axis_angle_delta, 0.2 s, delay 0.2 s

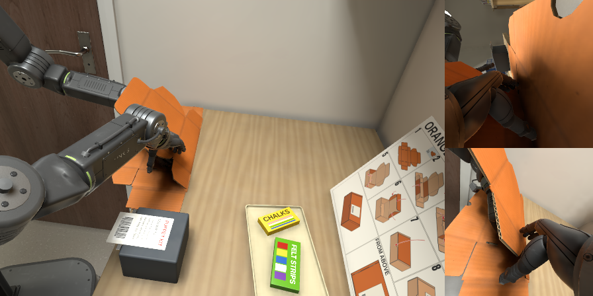R 501 -2 918, -9 8 -99, 62 79 1, 81, tips 13 -10 103, 18 91 103, 3 90 105, -11 90 102, -24 88 86. L 525 82 860, 74 -29 -61, 30 95 -8, 81, tips 9 12 101, 18 -87 105, 3 -90 105, -11 -90 102, -23 -88 86. Base. Camera 482 -645 1442, 21 77 -60, 97 -21 7

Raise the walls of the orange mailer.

right position: 0.3 0.3 0.8; rotation: 0.52 0.59 -0.62 11.1; thumb: 0.0 0.0 0.0; index: 0.1 0.2 -0.2; middle: 0.0 0.0 0.0; ring: 0.0 0.0 0.0; little: 0.0 0.0 0.0
left position: 0.0 0.1 -0.7; rotation: 0.92 0.40 -0.02 0.9; gripper: 7.3; thumb: 0.7 -0.6 0.1; index: 0.5 1.2 0.3; little: 0.0 0.0 0.0
base: 0.0 0.0 0.0
